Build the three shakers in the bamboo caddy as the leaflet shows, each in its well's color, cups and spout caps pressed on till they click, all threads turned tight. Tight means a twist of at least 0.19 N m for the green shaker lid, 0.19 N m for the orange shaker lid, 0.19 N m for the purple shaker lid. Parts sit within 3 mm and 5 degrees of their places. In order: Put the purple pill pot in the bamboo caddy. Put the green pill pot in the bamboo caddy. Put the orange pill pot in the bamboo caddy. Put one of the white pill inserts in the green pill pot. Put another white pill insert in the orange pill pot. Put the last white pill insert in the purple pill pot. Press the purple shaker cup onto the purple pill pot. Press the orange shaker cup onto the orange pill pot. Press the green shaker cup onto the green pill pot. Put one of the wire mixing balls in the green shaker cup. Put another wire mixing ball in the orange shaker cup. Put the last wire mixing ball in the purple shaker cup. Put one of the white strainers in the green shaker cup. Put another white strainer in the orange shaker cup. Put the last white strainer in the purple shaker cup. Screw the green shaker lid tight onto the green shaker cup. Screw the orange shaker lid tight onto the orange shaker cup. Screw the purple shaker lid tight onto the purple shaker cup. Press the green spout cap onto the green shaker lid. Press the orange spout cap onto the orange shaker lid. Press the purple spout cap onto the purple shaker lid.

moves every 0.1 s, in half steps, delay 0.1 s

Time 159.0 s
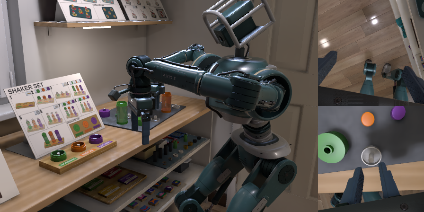C516 R498620649500600500538500593026e553552699 L489592480500600500465500594110e558548450

R497542503
R500550500
R502542501502500501500
R500528500502500501474
R500516500
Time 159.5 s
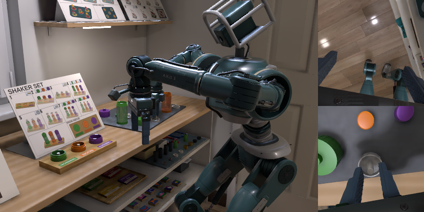C516 R498631650500600501538499593026e549553698 L489592480500600500465500594110e558548450

hold
R500502500
hold
hold
hold
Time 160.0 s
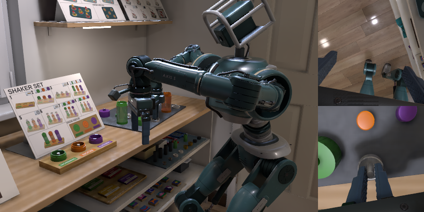C516 R498632650500600501538499593011e549553698 L489592480500600500465500594110e558548450

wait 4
R499500498
hold
hold
hold
R500480500
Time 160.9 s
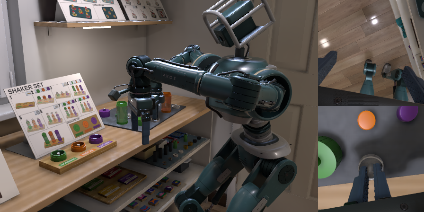C516 R497632649500600501538499593010e548553698 L489592480500600500465500594110e558548450

R497456497
R483434479
R467426456500498500500
R450436434501496498500
R439456421
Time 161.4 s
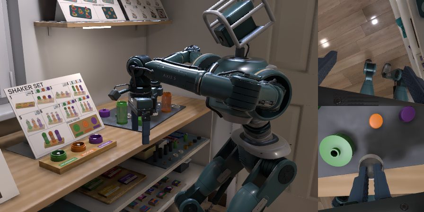C516 R493618643500600501537499593010e540558697 L489592480500600500465500594110e558548450

R433478413498496499500
R430490408
R430494408500496500500e381558428
R432496409
R432498409499496502500
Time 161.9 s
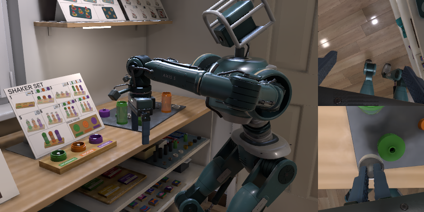C516 R475613620501600500534499594010e508575681 L489592480500600500465500594110e558548450

R432498409499496502500
R432498409499496502500e427502411
R431498411499496502500e437492412
R431496411499496502500e444482410
R431498411499496502500e451478408
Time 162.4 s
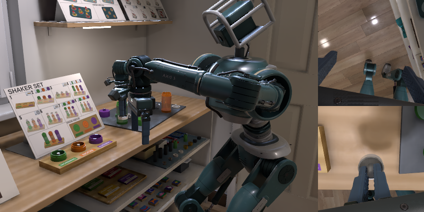C516 R457612596501600500531499595010e489576656 L489591480500600500465500594110e558548450

R429498410499496502500e458476403
R429502410499496502500
R431510413499496502500
R435518418
R457530447499498504500
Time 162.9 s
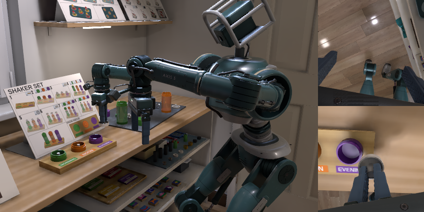C516 R440613571502600501528499596010e481572628 L489592480500600500465500594110e558548450

R479538478
R492530498
hold
hold
hold
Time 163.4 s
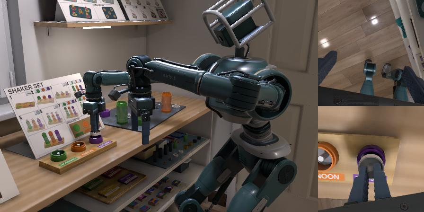C516 R436618566500600500527500596010e481574625 L489592480500600500465500594110e558548450

R500504500
R500508500
R500512500
R500514500
R500514500
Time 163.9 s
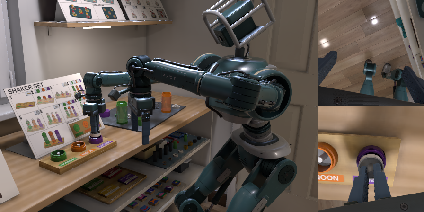C516 R436620566500600500527500596010e481575625 L489592480500600500465500594110e558548450

R500514500
R500518500
R500524500
R500528500
R502528501
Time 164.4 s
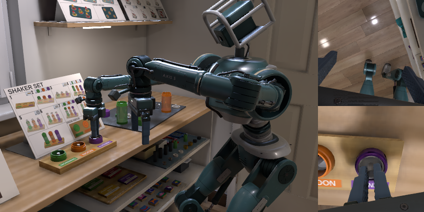C516 R436625566500600500527500596011e482577625 L489592480500600500465500594110e558548450

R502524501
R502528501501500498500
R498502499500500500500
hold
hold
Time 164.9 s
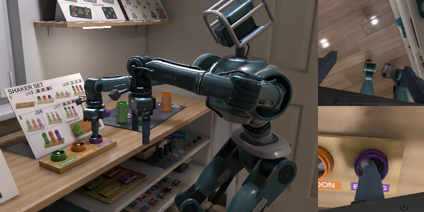C516 R435626566499600500527500596000e482579625 L489592480500600500465500594110e558549450

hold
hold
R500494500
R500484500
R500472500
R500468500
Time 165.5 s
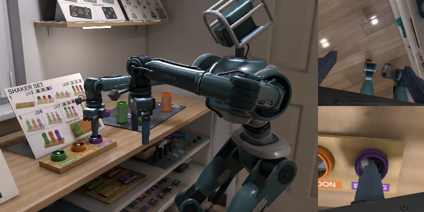C516 R435624566499600500527500596000e482577625 L489592480500600500465500594110e558548450

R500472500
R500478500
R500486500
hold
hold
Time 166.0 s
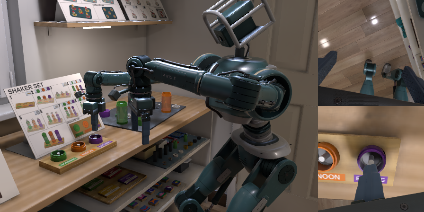C516 R435618566499600500527500596000e481575625 L489592480500600500465500594110e558548450

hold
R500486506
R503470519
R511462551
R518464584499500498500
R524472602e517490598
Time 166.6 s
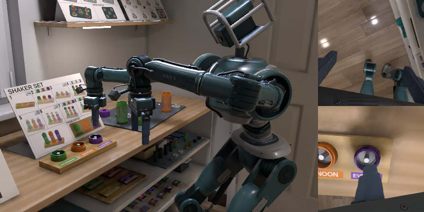C516 R437612574499600500527500596000e482574635 L489592480500600500465500594110e558548450

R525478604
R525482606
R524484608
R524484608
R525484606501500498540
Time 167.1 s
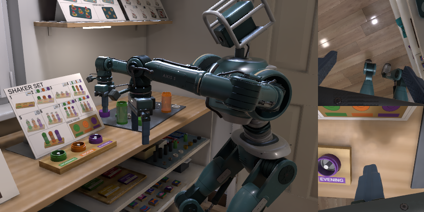C516 R443607602500600499527501596000e490572660 L489592480500600500465500594110e558549450

R525488606501500498540
R525490606501500498540
R524494608500502500540
R524496608500502500540
R525498606501500498540
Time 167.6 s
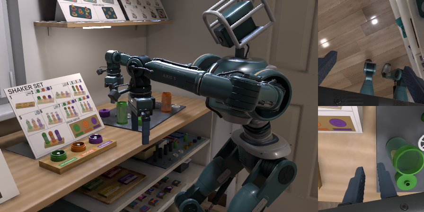C516 R449604630500600499528501596031e505570679 L489592480500600500465500594110e558549450

R525498606501500498538
R524500608
R522500608502500501500
R524500608
R524498608
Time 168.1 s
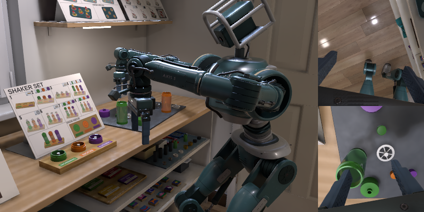C516 R455604659500600499527501596073e522567691 L489592480500600500465500594110e558549450

R524498608
R524500608
R524500608
R525500606
R525500606
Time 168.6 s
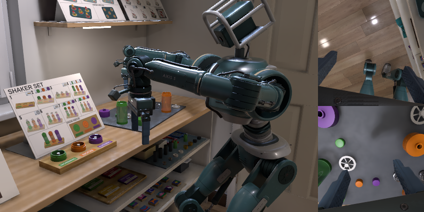C516 R462603687500600499527501596073e536563697 L489592480500600500465500594110e558549450

R524500608
R524500608
R524498608
R524498608
R524498608502500499500
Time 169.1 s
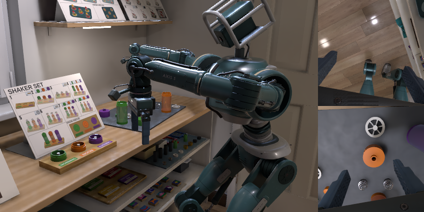C516 R468603716500600498527502596073e539561697 L489592480500600500465500594110e558549450

R522498608
R521498603
R518502578
R511506551
R503504526
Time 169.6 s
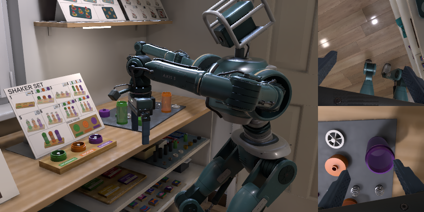C516 R473603739500600498527502596073e531563695 L489592480500600500465500594110e558549450

hold
hold
hold
R498516499
R499534498
